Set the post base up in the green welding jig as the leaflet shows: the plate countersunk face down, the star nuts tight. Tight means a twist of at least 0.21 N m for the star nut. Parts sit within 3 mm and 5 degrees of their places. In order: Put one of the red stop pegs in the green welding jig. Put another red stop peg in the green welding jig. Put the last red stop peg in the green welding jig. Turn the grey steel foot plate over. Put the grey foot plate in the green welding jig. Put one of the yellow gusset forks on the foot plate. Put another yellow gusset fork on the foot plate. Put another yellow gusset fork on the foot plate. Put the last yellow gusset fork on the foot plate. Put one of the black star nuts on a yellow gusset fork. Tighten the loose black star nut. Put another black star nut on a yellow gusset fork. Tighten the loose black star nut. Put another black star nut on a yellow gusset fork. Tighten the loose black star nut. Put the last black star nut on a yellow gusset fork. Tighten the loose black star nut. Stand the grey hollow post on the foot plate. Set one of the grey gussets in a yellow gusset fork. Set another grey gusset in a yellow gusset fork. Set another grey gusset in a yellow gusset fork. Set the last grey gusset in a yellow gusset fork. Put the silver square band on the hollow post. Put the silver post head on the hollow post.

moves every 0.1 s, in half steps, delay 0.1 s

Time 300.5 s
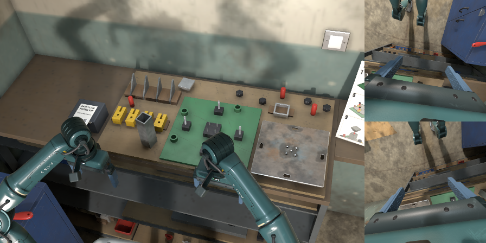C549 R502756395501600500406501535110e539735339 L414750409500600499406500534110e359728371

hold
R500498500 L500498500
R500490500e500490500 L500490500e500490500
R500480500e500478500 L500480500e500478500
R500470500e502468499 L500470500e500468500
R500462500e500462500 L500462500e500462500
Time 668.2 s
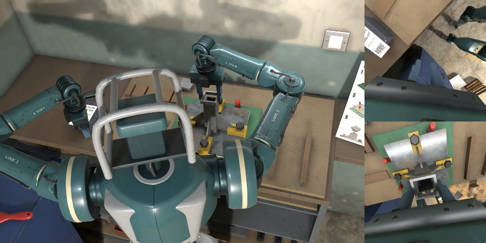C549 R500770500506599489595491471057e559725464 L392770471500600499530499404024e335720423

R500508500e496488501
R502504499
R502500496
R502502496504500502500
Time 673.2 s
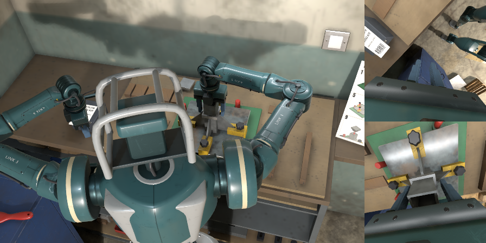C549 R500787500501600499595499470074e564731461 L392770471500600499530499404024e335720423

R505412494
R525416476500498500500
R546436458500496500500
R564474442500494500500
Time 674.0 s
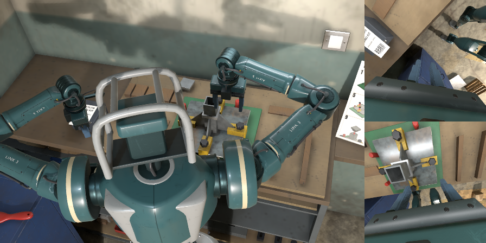C549 R517768484501600500597499475074e580725445 L392770471500600499529499404024e335720423

R538514464498496501500
R518508481
hold
hold
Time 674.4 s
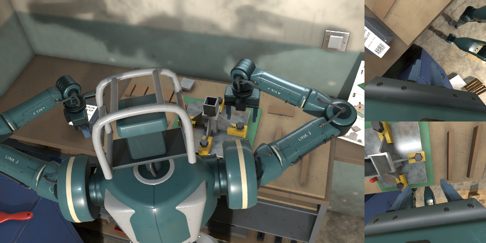C549 R525771476500600500597500478074e587728435 L392770471500600499530499404024e335720423

hold
hold
B500500496
R500500500 B500500485
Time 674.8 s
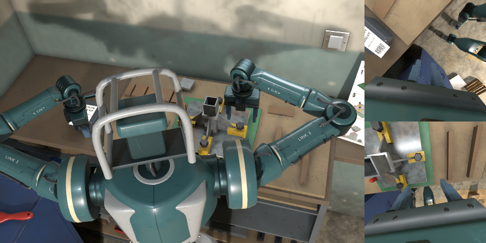C549 R525771476500600500597500478074e587728435 L392770471500600499529499404024e335720423

B500500470
B500500456
B500500445
B500500436
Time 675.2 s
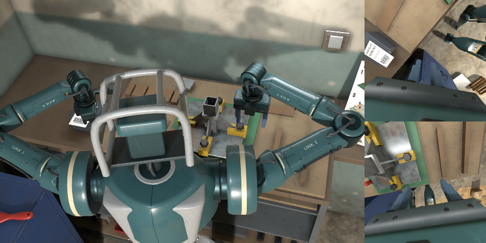C549 R534771469500600500595500468074e591728425 L401770478500600499520499402024e339720433

B500500429
B500500427
B500500427
B500500431
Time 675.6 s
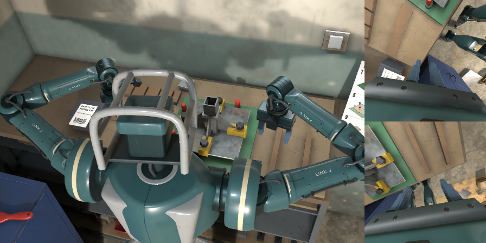C549 R551771452500600500586500449074e597728398 L423770488500600499499499400024e352720457

B500500438
B500500448
B500500460
B500500474
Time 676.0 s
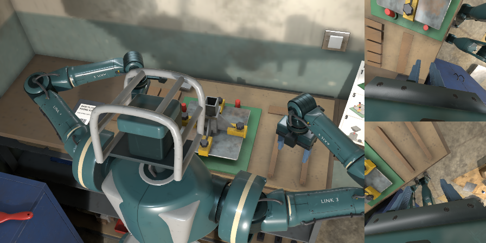C549 R561771437500600500576500435074e597728372 L440770493499600499482499402024e368720477

B500500488
hold
hold
hold
